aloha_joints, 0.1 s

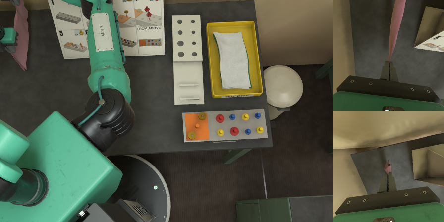R joints 75 39 -73 67 -104 92 -107, 732 -338 1036, 1 0 -100, -72 -69 -1, 2. L joints 81 -12 -88 59 81 -88 24, 598 -200 1036, -1 0 -100, -73 -69 1, 2. Torso joints 759. Base. Camera -190 -179 2221, 17 -19 -97, -73 -68 0
[1.414, -0.213, -1.536, 1.023, 1.407, -1.543, 0.422, 0.02, 1.305, 0.673, -1.273, 1.174, -1.819, 1.598, -1.872, 0.02, 0.759, 0.000, 0.000, 0.000]

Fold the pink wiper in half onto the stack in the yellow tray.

[1.453, -0.218, -1.533, 1.034, 1.443, -1.562, 0.437, 0.00, 1.332, 0.691, -1.264, 1.199, -1.804, 1.635, -1.866, 0.01, 0.759, 0.000, 0.000, 0.000]
